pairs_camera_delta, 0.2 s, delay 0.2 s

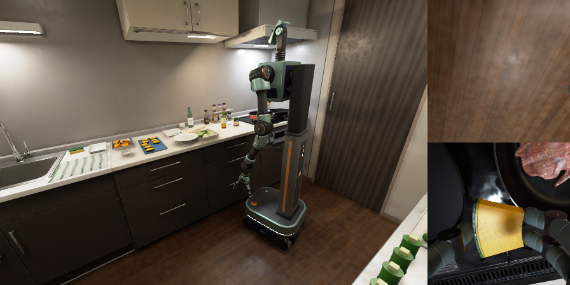R 613 -454 1964, 7 94 34, -95 17 -28, 42, tips 0 -30 145, 12 29 147, -12 29 147. L 225 385 1349, -8 93 35, 70 30 -65, 126, tips 0 75 145, 12 -74 147, -12 -74 147. Base. Camera 1359, -6 -93 -36

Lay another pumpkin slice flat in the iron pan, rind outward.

R: position x=-2 y=+0 z=-1 rotation rx=+0.1 ry=+0.1 rz=-0.2 grip=-15 thumb thumb_x=+0 thumb_y=+6 thumb_z=-1 index index_x=+0 index_y=-5 index_z=-1 middle middle_x=+0 middle_y=-5 middle_z=-1 | L: position x=-1 y=+1 z=+0 rotation rx=+0.1 ry=+0.0 rz=-0.1 | base forward=-33 left=-50 turn_left=-5.8
